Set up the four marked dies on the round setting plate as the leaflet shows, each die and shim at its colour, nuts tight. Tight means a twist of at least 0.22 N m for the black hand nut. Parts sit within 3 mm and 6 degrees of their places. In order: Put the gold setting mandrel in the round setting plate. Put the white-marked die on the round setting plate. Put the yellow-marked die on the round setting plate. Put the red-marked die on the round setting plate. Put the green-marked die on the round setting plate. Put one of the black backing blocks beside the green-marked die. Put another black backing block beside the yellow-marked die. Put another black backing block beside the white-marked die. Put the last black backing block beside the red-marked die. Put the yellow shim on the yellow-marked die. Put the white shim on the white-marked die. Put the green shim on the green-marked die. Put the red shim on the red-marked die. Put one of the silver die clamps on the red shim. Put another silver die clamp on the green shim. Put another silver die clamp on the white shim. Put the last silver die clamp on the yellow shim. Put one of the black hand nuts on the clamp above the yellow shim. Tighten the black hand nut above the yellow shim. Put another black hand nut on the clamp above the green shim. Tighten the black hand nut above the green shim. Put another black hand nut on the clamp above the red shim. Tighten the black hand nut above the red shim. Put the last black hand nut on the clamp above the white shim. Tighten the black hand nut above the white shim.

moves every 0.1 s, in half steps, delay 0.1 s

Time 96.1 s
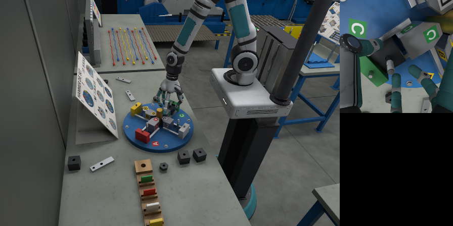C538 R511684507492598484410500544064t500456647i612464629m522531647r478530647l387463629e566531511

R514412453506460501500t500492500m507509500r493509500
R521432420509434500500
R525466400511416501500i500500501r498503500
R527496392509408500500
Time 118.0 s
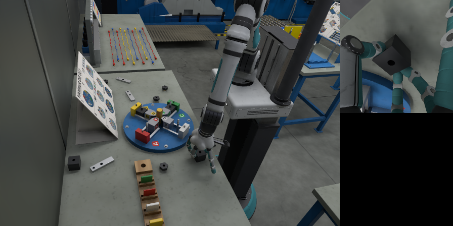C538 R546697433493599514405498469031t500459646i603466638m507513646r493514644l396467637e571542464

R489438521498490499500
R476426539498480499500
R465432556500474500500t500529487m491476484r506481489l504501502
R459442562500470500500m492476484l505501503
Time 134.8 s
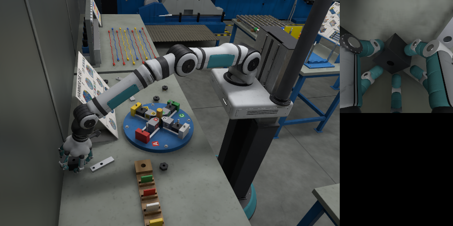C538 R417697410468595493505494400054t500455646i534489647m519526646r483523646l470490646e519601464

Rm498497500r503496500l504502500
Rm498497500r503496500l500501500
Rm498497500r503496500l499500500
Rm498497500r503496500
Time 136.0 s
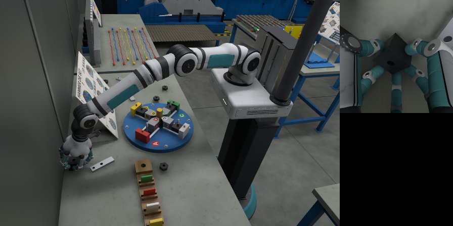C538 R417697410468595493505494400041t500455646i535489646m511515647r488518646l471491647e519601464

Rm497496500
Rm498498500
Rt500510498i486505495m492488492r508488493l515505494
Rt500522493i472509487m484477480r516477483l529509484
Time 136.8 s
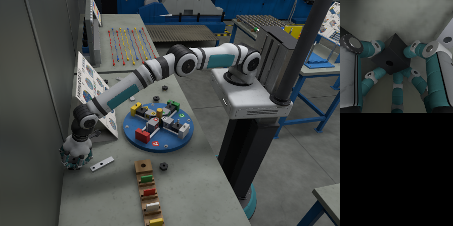C538 R417697411469595494504495400029t500458646i530491645m506511645r495512643l474494646e519602464

R505486503500502500500r510477482l535506476
R510468507498508499500
R525454521496524495500
R553450540492550489500m484473475r509477483l536506476
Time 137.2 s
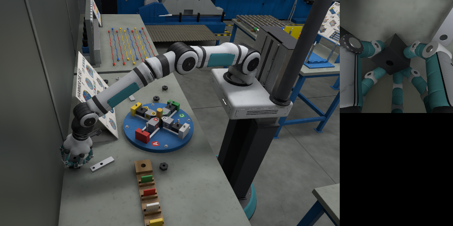C538 R419693412470595495496493400029t500458646i530491645m506511645r494512643l474494645e520595464

R578450558491572484500
R589450566492582482500
R591452567496586482500
R592456570500590484500t500529487i467509479m485473475r508477483l536505475
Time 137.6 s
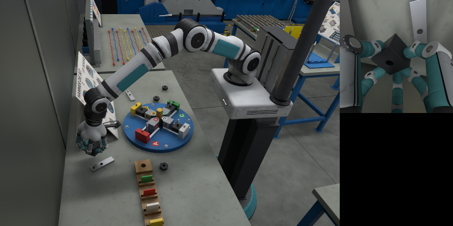C538 R437684426481598503441492420029t500457646i530491645m506510645r494512643l475493646e527573469

R590456569501590485500
R590456569504590488500m486473476r507477484
R592454570507590490500
R592454570511590492500
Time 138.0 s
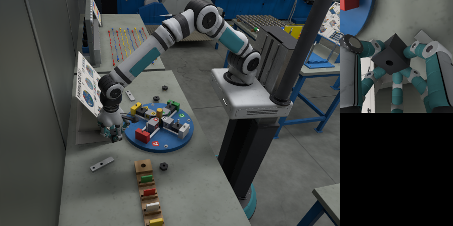C538 R457675441495599513403499475029t500457646i530491645m506510645r494512643l475493645e536558475

R591456567515590494500i466509479m487473477r506477486l537505475
R591456567518588496500
R587460566520584497500
R580464562521578500500
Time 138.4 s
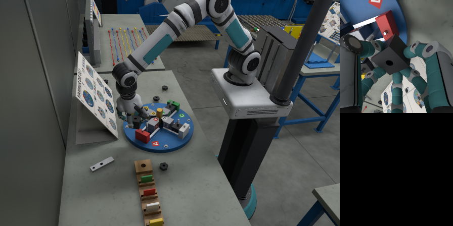C538 R476667456509597523408499539029t500457646i530491645m506510645r494512643l475493646e544548481

R563482548516560500500i466509478r505478486l537505474
R537508529510534499500
R516518513505516498500m488473478r504478486
R504508505
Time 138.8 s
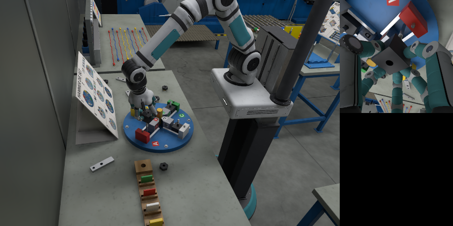C538 R485668463516595528423494564029t500457646i530491645m506510645r494512643l475493645e546545483

Rr503478487l538504474
hold
Rm489474479r502478488
Ri506498500l499499498
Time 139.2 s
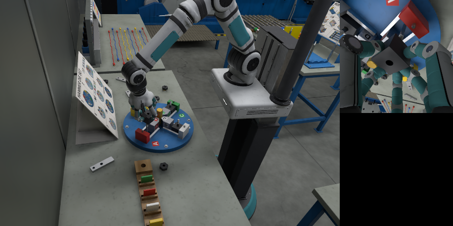C538 R486668463516595528424494564029t500457646i530491645m506510645r494512643l475493646e546545483

Ri515495504l485495505
R502496501l485495504
Ri516495503r504480488l484495504
Ri516495502m491476481l484495502
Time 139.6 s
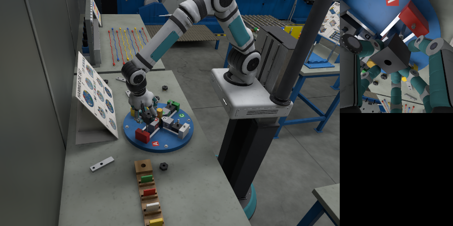C538 R486668463516595528424494564029t500456646i544486649m505509644r492510643l460488650e546546483

Ri516495500r505481487l484495501
Ri516495500l484495500
Ri516495498r506481487l483495499
Ri516495497m492476481l483495498
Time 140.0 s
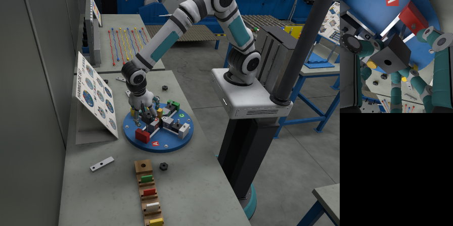C538 R486668463516595528424494564029t500456646i564480649m505509644r492510643l440481651e546546483

Ri516495496l484495497
Ri516495495l484495496
hold
hold
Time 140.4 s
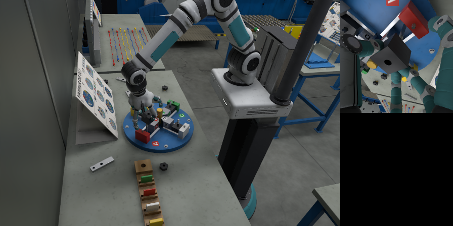C538 R486668463516595528424494564029t500456646i582474644m505509644r492510643l422476647e546546483

Ri504498500l491496497
Ri515494493l485494493
Ri515494493l485494493
Ri515495492l485495492
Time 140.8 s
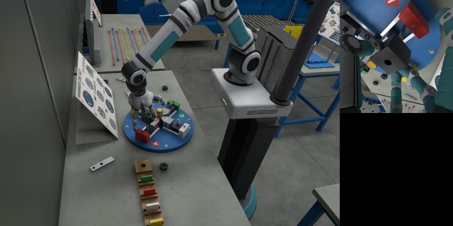C538 R486668463516595528424494564029t500456646i595469639m505509644r492510643l408470641e546546483

Ri510497494l486495491
Ri508497495l488496492
Ri506498496l491497494
Ri505498497l494498496
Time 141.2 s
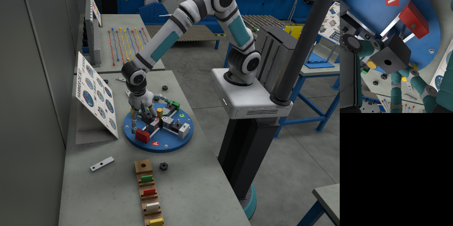C538 R486668463516595528424494564029t500456646i606465633m505509644r492510643l393465632e546546483

Ri505499497l496499497
hold
hold
R499496502497494496500
R496498503495490493500
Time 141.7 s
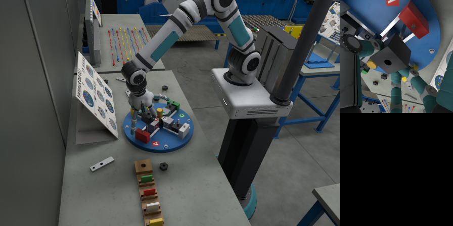C538 R485668463517595528423495563029t500456646i611464630m505509644r492510643l389464630e546546483

R495498502493490492500
R496498503494490494500
R499496502
R501496503498498499500
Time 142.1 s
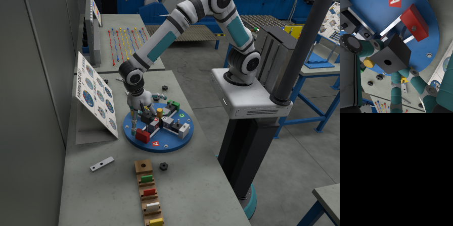C538 R484669463519595526419500558029t500456646i611464630m505509644r492510643l389464630e545547483

hold
hold
hold
R500498500
R500504500498500499500
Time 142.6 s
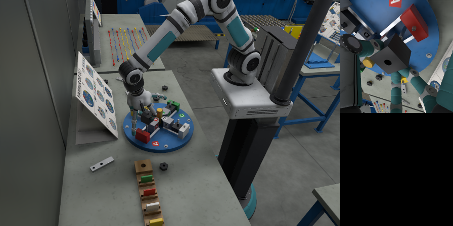C538 R484669463519595526418501558029t500456646i611464630m505509644r492510643l389464630e544547483

R500506500
R500506500
R502506501
R502506501
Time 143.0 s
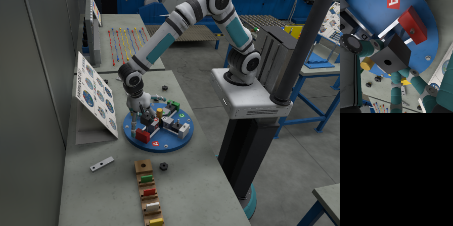C538 R484672462519595525418501558029t500456646i611464630m505509644r492510643l389464630e543548482

R501506503
R501506503
R501506503
R504506502
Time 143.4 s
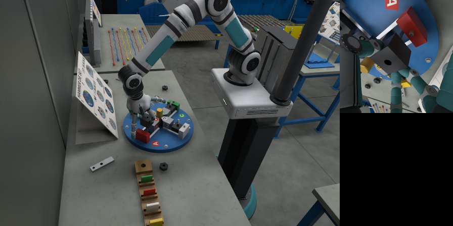C538 R484674462519595525418501558029t500456646i611464630m505509644r492510643l389464630e542549482

R504506502
R503506504
R501506503
R501506503
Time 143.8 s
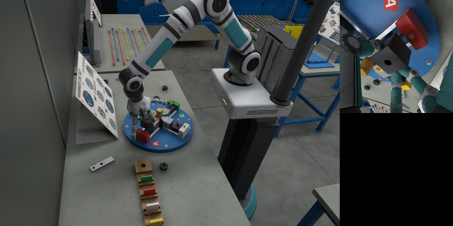C538 R484677462519595525418501558029t500456646i611464630m505509644r492510643l389464630e541550481

R501506503
R503506504
R504506502
R502506501
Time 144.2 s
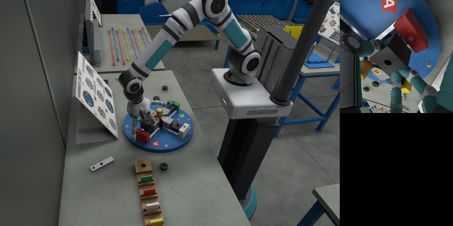C538 R484679463519595525418501558029t500456646i611464630m505509644r492510643l389464630e540551481

R502506501
R502506501
R503504499501500503500
R502504496
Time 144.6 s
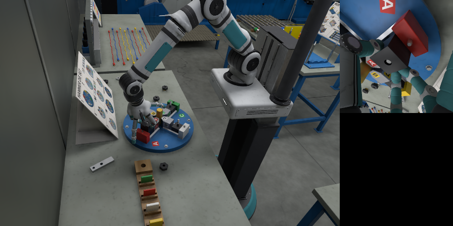C538 R484682462519595526419500558029t500456646i611464630m505509644r492510643l389464630e539552480

R502504496501500503500
R503506499
R503508499
R503508499
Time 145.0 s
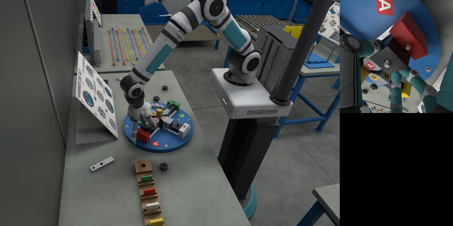C538 R484684462517595526418499558029t500456646i611464630m505509644r492510643l389464630e538553479

R503508499
R503508499
R503508499
R503506499
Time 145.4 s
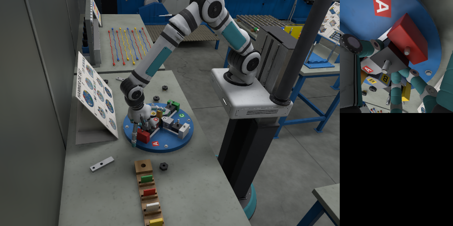C538 R484687462517595526418499558029t500456646i611464630m505509644r492510643l389464630e537555479

R503506499
R503508499
R502508501
R501508503497500496500
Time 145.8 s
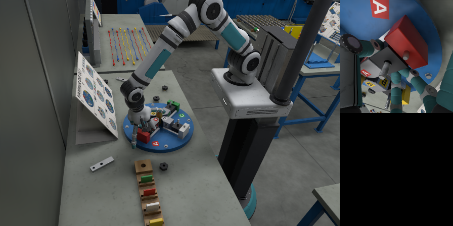C538 R484689462517595526418499558029t500456646i611464630m505509644r492510643l389464630e536556478

R499506502
R501506503497502496500
R501506503
R501506503
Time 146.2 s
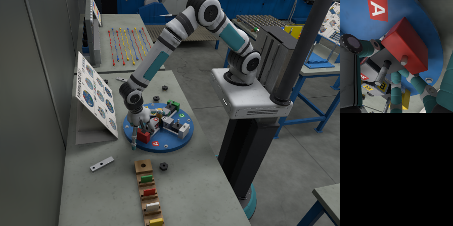C538 R484692462520595525419502558029t500456646i611464630m505509644r492510643l389464630e534558478

hold
hold
Rt500505498i501499499m501497496r497502498
Rt500481499m504506500r496506500
Rt500478499m505505500
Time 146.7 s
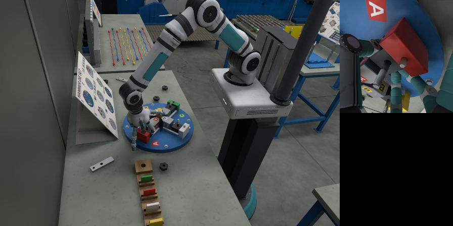C538 R484692462520595525419502558031t500454646i611464630m505510643r492511642l389464630e534558478

Rt500476499m505505500r496506500
R502502501t500498501m503503502r498503502
Rt500509501m499499502r502498502
Rt500512501m497496500r504494500
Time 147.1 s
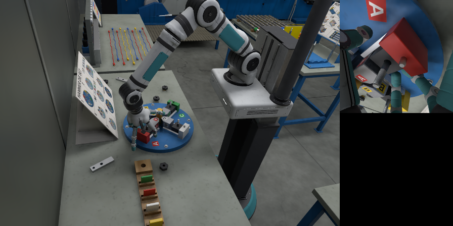C538 R484692462520595525419502558053t500435646i611464629m510514644r487517643l389464630e534558478

Rm497494500r503496501
Rt500504501m497493500r501499502
R503498504t500502500m499497501
Rt500501500m501500502
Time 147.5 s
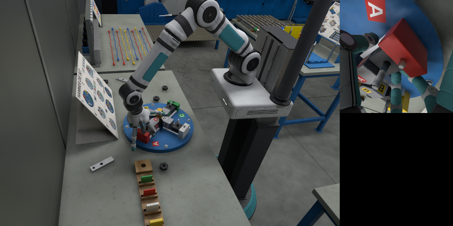C538 R484692462520595525419502558039t500445647i611464629m506509645r490513645l389464630e534558478

Rm503503503
R504498502m505506504
R504484502m506508504
R503466504m507509503
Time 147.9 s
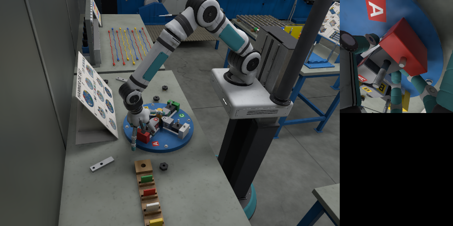C538 R484691462520595525419502558042t500445646i611464629m509513648r490513646l389464630e535558478

R501448503m503504500
R501438503m498498498
R502446501m496495498r500500501
R502462501
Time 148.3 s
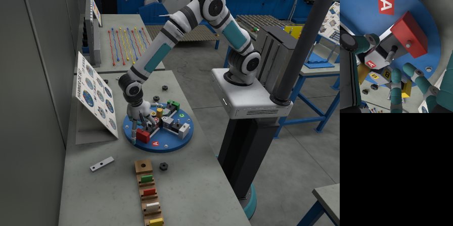C538 R484680462520595525419502558044t500445647i611464629m510515647r490514646l389464630e539552481

R501480503502500501500
R501492503
hold
hold
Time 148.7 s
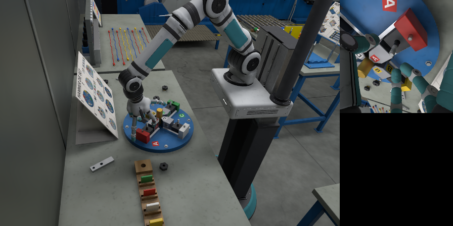C538 R484677462519595525419501558042t500445646i611464629m509512647r490514647l389464630e541551481

Rt500499500
Rt500494502m506508504r494508504
Rt500484503m518524508r482524507l498499499
Rt500476502i501500500m534547504r471540505
Rt500473498m535548497r467546497
Rt500483498i501500500m525534494r474535494
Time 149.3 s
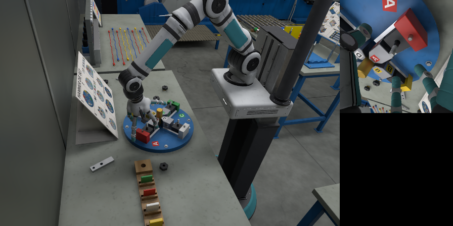C538 R484677462519595525419501558122t500420649i613463629m538552654r464550654l387463629e540551481

Rt500491498m514520494r484523493
Rt500496499m507510496r492511496
Rt500497499
Rt500497499
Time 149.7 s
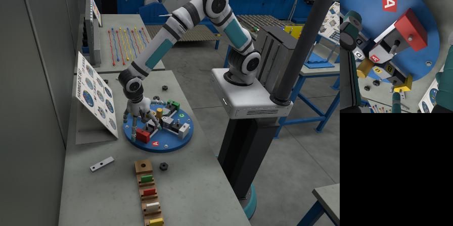C538 R484677462519595525419501558158t500410647i613463629m552572647r448572647l387463629e540551481

R503498499t500506500m500500499r501499499
R506498481499502502500t500511500m497496500r503496500
R509498457498508504500t500513500m495494500r505494500
R513500430498512508500t500510500m494492500r505492500
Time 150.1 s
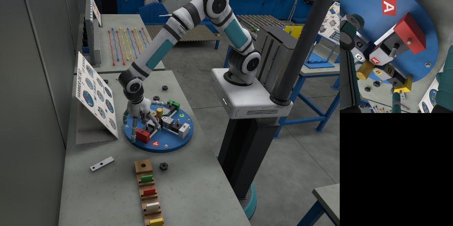C538 R485677457519595524420500560150t500420647i613463629m549568647r451568647l387463629e541551479

R516502411499516511500t500507500m494492500r506492500
R519500401499518511500t500505500m494492500r506492500
R520500400497518510500t500504500m494491500r506492500
R520502397497518510500t500504500m494491500r506491500
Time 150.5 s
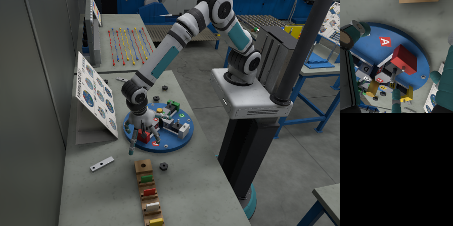C538 R489678436514597522429495570127t500428647i613463629m542558647r458558647l387463629e544553471

R520502397494518511500t500506500m494491500r506491500
R520500397494518511500t500507500m494491500r506491500
R520500397495520509500t500507500m494491500r506491500
R520502397495520509500t500507500m493491500r507491500
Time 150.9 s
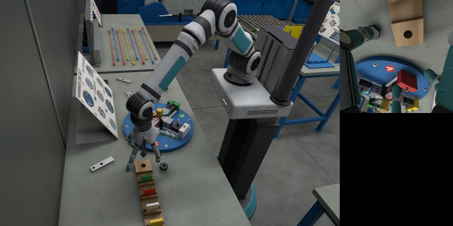C538 R493679413510598517440492580105t500436647i613463629m534547647r465547647l387463629e546558461

R520500397495518509500t500508500m493491500r507491500
R521500398495518509500t500508500m493491499r507491499
R521500398495518509500t500508500m493491495r507491495
R519502399494520511500t500509500m493490491r507491492
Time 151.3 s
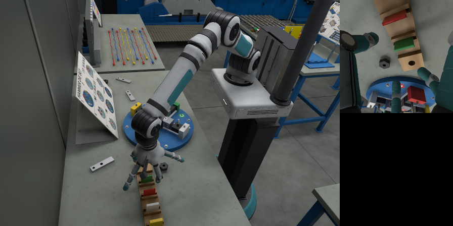C538 R497679390506599514453491588079t500446647i613463629m526536645r474536645l387463629e549566451

R519502399494520511500t500510500m494491489r506491489
R520500397493518508500t500511496m494492490r506492490
R520500397493518508500t500511492m494492494r506492494
R519504401493518508500t500511488m494492497r506492497
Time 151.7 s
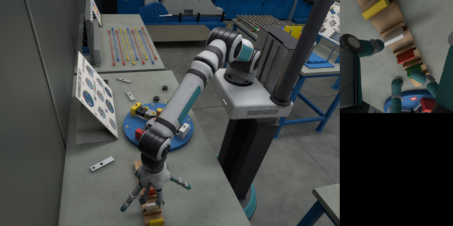C538 R501680367501600510467491594052t500460643i613463629m518525633r482525634l387463629e551578441

R517510414493516508500t500510490m497495499
R512520445495510504500t500510494m497496500r503495500
R507528474t500508497m497496500r503496500
R503520495499502502500t500507499
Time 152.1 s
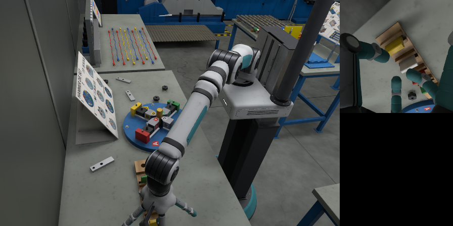C538 R504685353499600507475493596033t500473633i613463629m514519633r487518633l387463629e553592434

Rt500505500
R501496503t500505500
Rt500502499i499500501r501499499l500500501
Rt500504497i496501503m498497498r502496498l503501503
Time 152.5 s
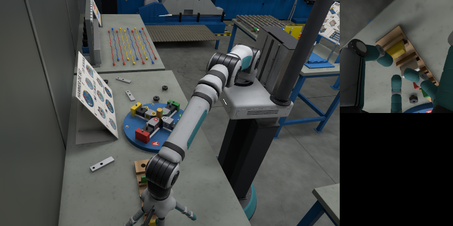C538 R504685353498600507475493597025t500479632i613463629m512516632r488517632l387463629e553593434

R503500504t500501500i499500500m500500501r500499500l500500501
R503512504498500499500t500502499i499500501m499499499r501499499l501500501
R502524501t500499502i503499498m501501501r499502501l498499498
R499530502
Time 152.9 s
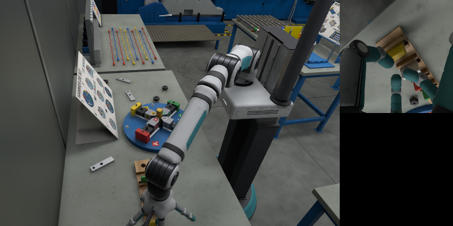C538 R504688353499600507475493597022t500480631i612463630m511515632r489515632l388463630e552594433

R502530501
R501524503
R503518504
R501508503
